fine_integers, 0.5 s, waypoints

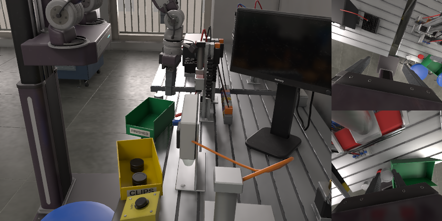R 429 -225 104, -5 2 -100, -24 -97 -1, 39. L 399 111 306, 0 0 -100, 0 -100 0, 110. Camera 426 -1397 569, -1 91 -43, 100 1 0
42946,-22481,10366,-31049,3726,833,3867,39895,11074,30644,31397,9,-10,11000

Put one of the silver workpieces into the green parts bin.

38118,-33131,9351,-30914,5279,799,22,39911,11062,30640,31403,9,7,11000
